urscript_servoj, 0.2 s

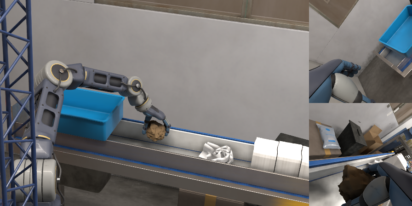R joints -23 59 -59 79 27 39 40, 818 -304 81, 0 0 -100, 43 -90 0, 65, tips 13 -2 105, 18 75 105, 3 75 105, -10 76 102. L joints 28 -5 -6 97 23 58 -42, 578 310 378, 0 0 -100, -100 0 0, 81, tips 13 10 103, 18 -89 104, 3 -89 105, -11 -90 102. Torso joints 346. Camera -878 -747 960, 89 24 -40, 28 -96 6
servoj([-0.4064, 1.0234, -1.0268, 1.3774, 0.4646, 0.6770, 0.6936]) # right
rq_move(51) # right
set_thumb([0.013, -0.002, 0.105]) # right
set_index([0.018, 0.075, 0.105]) # right
set_middle([0.003, 0.075, 0.105]) # right
set_ring([-0.010, 0.076, 0.102]) # right
servoj([0.4968, -0.0799, -0.0998, 1.6979, 0.4033, 1.0062, -0.7263]) # left
rq_move(0) # left
set_thumb([0.013, 0.010, 0.103]) # left
set_index([0.018, -0.089, 0.104]) # left
set_middle([0.003, -0.089, 0.105]) # left
set_ring([-0.011, -0.090, 0.102]) # left
set_torso([0.346])

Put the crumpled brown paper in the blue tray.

servoj([-0.4302, 0.9601, -1.0456, 1.3737, 0.4354, 0.7094, 0.6698]) # right
rq_move(48) # right
set_thumb([0.012, -0.002, 0.104]) # right
set_middle([0.003, 0.077, 0.105]) # right
set_ring([-0.010, 0.075, 0.102]) # right
